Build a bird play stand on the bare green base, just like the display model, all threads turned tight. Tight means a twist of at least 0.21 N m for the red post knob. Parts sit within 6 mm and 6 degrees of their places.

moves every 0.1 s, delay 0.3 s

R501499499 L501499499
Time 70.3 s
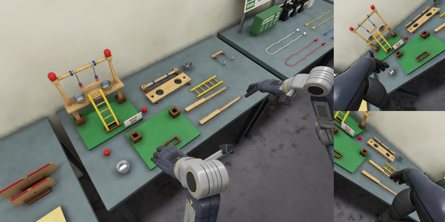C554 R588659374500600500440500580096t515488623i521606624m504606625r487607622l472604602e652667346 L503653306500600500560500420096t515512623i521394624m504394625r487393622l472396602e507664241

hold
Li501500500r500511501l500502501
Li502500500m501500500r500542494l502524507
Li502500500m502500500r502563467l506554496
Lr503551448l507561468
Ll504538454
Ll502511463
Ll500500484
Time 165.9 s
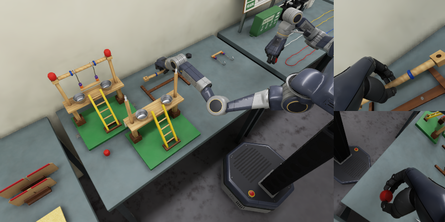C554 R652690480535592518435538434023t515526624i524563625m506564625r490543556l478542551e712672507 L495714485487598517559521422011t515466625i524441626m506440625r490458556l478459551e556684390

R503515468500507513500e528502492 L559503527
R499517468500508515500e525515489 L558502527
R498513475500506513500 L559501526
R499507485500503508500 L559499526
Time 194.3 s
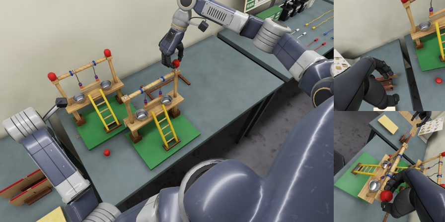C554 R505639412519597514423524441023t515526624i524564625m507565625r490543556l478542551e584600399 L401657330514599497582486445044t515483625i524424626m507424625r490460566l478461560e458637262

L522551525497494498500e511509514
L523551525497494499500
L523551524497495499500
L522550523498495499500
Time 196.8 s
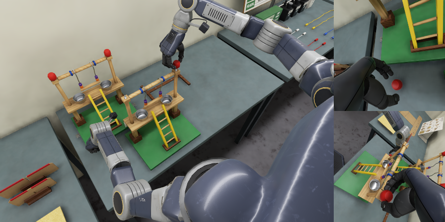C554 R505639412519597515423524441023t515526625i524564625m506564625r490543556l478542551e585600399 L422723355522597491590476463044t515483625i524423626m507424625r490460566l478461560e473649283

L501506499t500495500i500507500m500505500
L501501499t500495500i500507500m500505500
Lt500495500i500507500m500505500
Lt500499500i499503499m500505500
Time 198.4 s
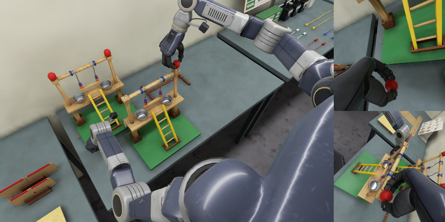C554 R505639412519597515423524441023t515526625i524564625m506564625r490543556l478542551e584600399 L422717355521598493590478461022t514473624i524438625m506434625r491460561l480461555e473650280

L514444509518515499500e500501484
L515444511513517499500r499499499l500499499e490494494
L516444513507519499500e480486504
L517444514500519498500e471476513
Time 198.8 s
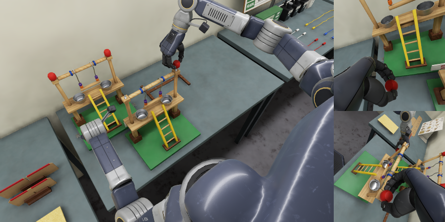C554 R505639412519597515423524441023t515526625i524564625m506564625r490543556l478542551e584600399 L427689359522596517580493440022t515473624i524438625m506434625r491460558l479460552e476654268

L518443516496519498500r500499499l500499499e466467521
L520444516493518499500e467462527
L523445515491516500500e471460531
L527446515490510502500t503486497r500498499e477459534
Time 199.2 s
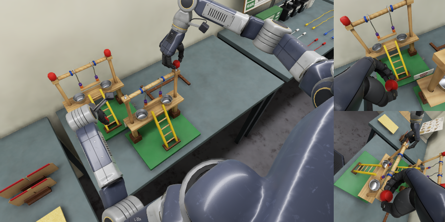C554 R505639412519597515423524441023t515526625i524564625m506564625r490543556l478542551e584600399 L433668364527595515563494422022t515473624i524438625m506434625r490459557l479459552e469649269

L530449515488504505500e483458536
L533456513487497508500
L533466511488491510500
Rt501513496i499495499m500494498 L526483508491491508500
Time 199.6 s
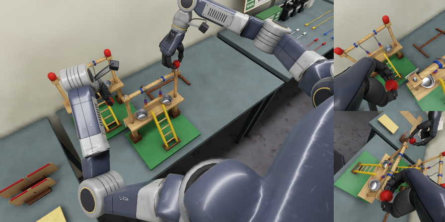C554 R505639412519597515423524441023t515526625i524564625m506564625r490543556l478542551e584600399 L443645371527596496547483413022t515473624i524438625m506434625r490458556l478458551e457632281

L517499504494494505500
L507512501496497503500
L502518499
L500513498
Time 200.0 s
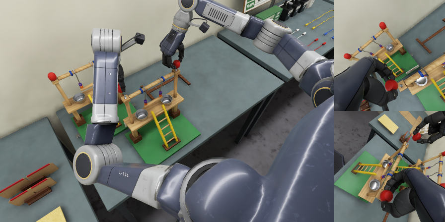C554 R505639412519597515423524441023t515527624i524565625m506565625r490543556l478542551e584600399 L455633375516597483558476422022t515473624i524438625m506434625r490457556l478458551e455619296

Li498510497
hold
hold
Le498496499
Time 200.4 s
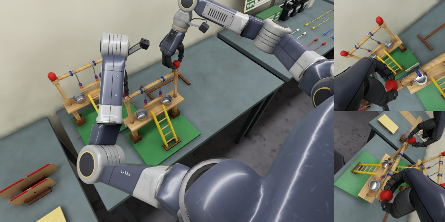C554 R505639412519597515423524441023t515527624i524565626m506565625r490543556l478542551e584600399 L456639375515597480560475424022t515473624i524438625m506434625r490457556l478458551e456621297

L501499500e491486494
Le485474490
Le484469488
Le486467489
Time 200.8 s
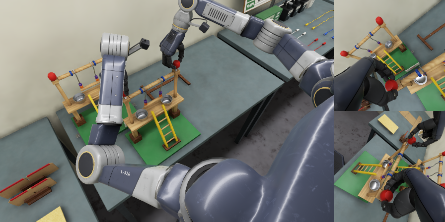C554 R505639412519597515423524441023t515527624i524565626m506565625r490543556l478542551e584600399 L456639375514597480560476424022t515473625i524438626m506434625r490457556l478458551e456620296

Le488464490
Le491462492
Le494463493
Rt501511497i499493498e497500499 L501499499e497462494
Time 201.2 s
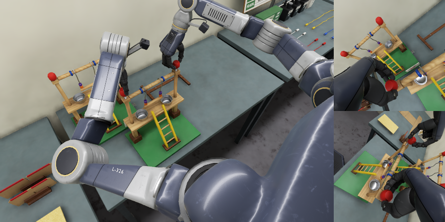C554 R505639412519597515423524441023t515527624i524565626m506565625r490543556l478542551e584600399 L456639375514597480560476424022t515473625i524438626m506434625r490457556l478458551e450608291

Le500460497
Le503460499
Le505464500
hold
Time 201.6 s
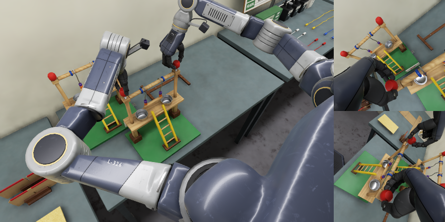C554 R505639412519597515423524441023t515527624i524565625m506565625r490543556l478542551e584600399 L456639375514597480560476424022t515473625i524438626m506434625r490457556l478458551e446591288

hold
L501500498
hold
hold
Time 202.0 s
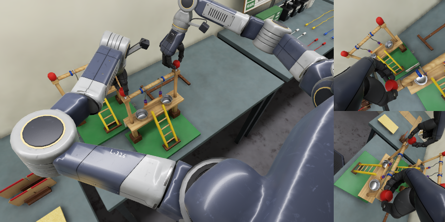C554 R505639412519597515423524441023t515527624i524564625m506565625r490543556l478542551e584600399 L456639375514597480560476424022t515473625i524438626m506434625r490457556l478458551e448576287

hold
Re501490501
Re502480503
Re502478502 Le501499502
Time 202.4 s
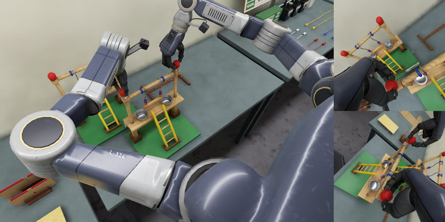C554 R505639412519597515423524441023t515527624i524564625m506565625r490543556l478542551e584601399 L456639375515597480560476424022t515473625i524438626m506434625r490457556l478458551e448577287

Re502481501
Re500482500 Le501498503
Lt501486497m500504499
hold
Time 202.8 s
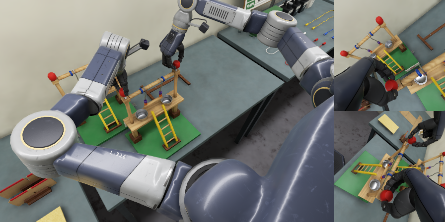C554 R505639412519597515423524441023t515527624i524564625m506565625r490543556l478542551e586594400 L456639375514597480560476424022t515473625i524438626m506434625r490457556l478458551e448577287

hold
hold
R501501498 L501500499501500500500
R501502497 L502502499
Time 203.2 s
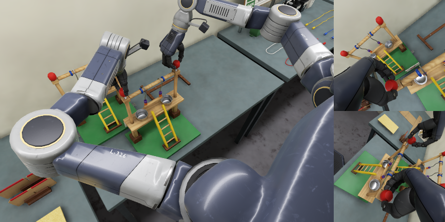C554 R505639412519597515423524441023t515527624i524564625m506565625r490543556l478542551e587589400 L456639375515597480560476424022t514473625i524438626m506434625r490457556l478458551e448576287

R500504497 L502503499
R500504498 L502504499
R501504499 L502504499501500500500
R501504499 L501504499t503487497
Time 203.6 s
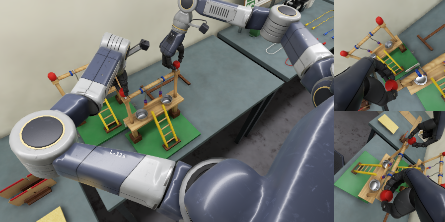C554 R505640412519597515423524441023t515527624i524564625m506565625r490543556l478542551e587590400 L456640375515597481560476423022t514473625i524438626m506434625r490457556l478458551e448576286

R501505499 L500504499
R501505499 L501504499
R502503499 L501503499
R502502499
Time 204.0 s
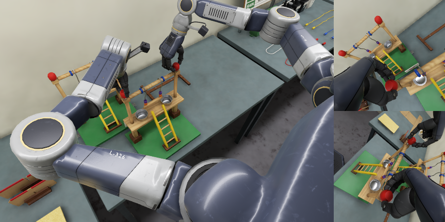C554 R505642412519597515423524441023t515527624i524564625m506565625r490543556l478542551e587591400 L456642375515597482560477423022t515473625i524438626m506434625r490457556l478458551e447577286

hold
hold
R502500501500522499500e509495502 L501500499t501493499i499505499m500502500
R503499502500545499500t500512498i499496499e520489504 L501499499500500500500t500499500i500499500m500500501
